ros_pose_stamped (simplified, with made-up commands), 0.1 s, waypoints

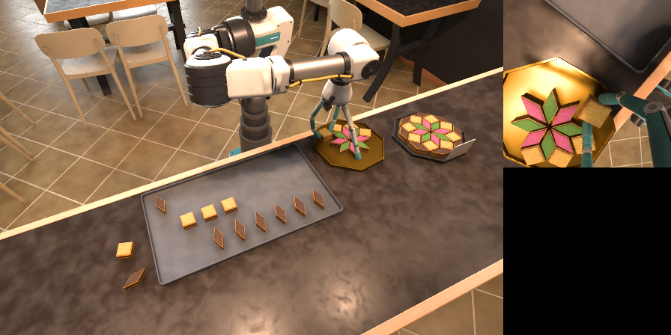R 430 52 58, 0 -1 -100, -100 -5 0, 113, tips 0 -138 177, 22 12 202, -22 12 202. Base. Camera 950 -452 721, -59 26 -77, 44 90 -4
pose: {position: {x: 0.4304, y: 0.0522, z: 0.0576}, orientation: {x: 0.725, y: -0.688, z: 0.004, w: 0.005}}
gripper: {position: 0.1130}
thumb: {thumb_x: 0.0000, thumb_y: -0.1378, thumb_z: 0.1773}
index: {index_x: 0.0225, index_y: 0.0122, index_z: 0.2018}
middle: {middle_x: -0.0221, middle_y: 0.0124, middle_z: 0.2019}
base: {forward: 0.0000, left: 0.0000, turn_left: 0.000}

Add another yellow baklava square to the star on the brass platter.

pose: {position: {x: 0.4289, y: 0.0591, z: 0.0529}, orientation: {x: 0.726, y: -0.688, z: 0.002, w: 0.002}}
gripper: {position: 0.1095}
thumb: {thumb_x: 0.0000, thumb_y: -0.1370, thumb_z: 0.1777}
index: {index_x: 0.0198, index_y: 0.0116, index_z: 0.2011}
middle: {middle_x: -0.0196, middle_y: 0.0112, middle_z: 0.2018}
base: {forward: -0.0001, left: -0.0007, turn_left: 0.000}
